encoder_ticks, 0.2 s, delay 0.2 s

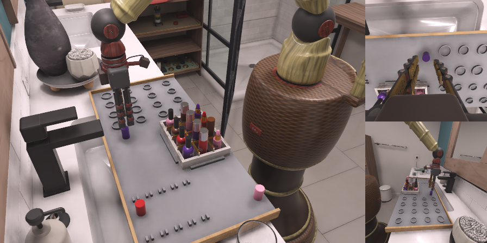R joints 10 24 28 78 0 50 -2, 661 -113 101, -1 0 -100, -15 -99 0, 40. Torso joints 249. Base. Camera 874 585 648, -40 -67 -63, -86 52 0
2165,2320,2366,2934,2050,2623,2027,40,249,0,0,2048

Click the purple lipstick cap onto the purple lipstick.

2165,2328,2373,2932,2048,2603,2028,40,249,0,0,2048
